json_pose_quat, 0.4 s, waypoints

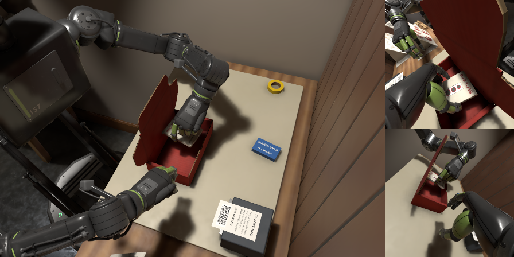R 498 -3 130, 0 26 -97, 0 97 26, 60, tips 15 9 124, 23 85 126, 6 84 125, -10 40 66, -22 39 59. L 414 198 98, -18 -1 -98, -7 100 0, 48, tips 15 -2 125, 15 -85 126, 6 -45 63, -10 -42 56, -22 -42 51. Base. Camera 792 -224 895, -36 45 -81, 81 58 -3
{"right": {"position": [0.498, -0.003, 0.130], "rotation": [0.001, 0.002, 0.991, 0.130], "gripper": 0.060, "thumb": [0.015, 0.009, 0.124], "index": [0.023, 0.085, 0.126], "middle": [0.006, 0.084, 0.125], "ring": [-0.010, 0.040, 0.066], "little": [-0.022, 0.039, 0.059]}, "left": {"position": [0.414, 0.198, 0.098], "rotation": [0.090, 0.033, -0.995, 0.002], "gripper": 0.048, "thumb": [0.015, -0.002, 0.125], "index": [0.015, -0.085, 0.126], "middle": [0.006, -0.045, 0.063], "ring": [-0.010, -0.042, 0.056], "little": [-0.022, -0.042, 0.051]}, "base": [0.000, 0.000, 0.000]}

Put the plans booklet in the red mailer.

{"right": {"ring": [-0.010, 0.040, 0.065]}, "left": {"position": [0.414, 0.198, 0.038], "rotation": [0.089, 0.034, -0.995, 0.003], "gripper": 0.033, "thumb": [0.015, -0.021, 0.124], "index": [0.016, -0.068, 0.124], "middle": [0.006, -0.044, 0.063], "ring": [-0.011, -0.042, 0.056], "little": [-0.021, -0.042, 0.051]}}
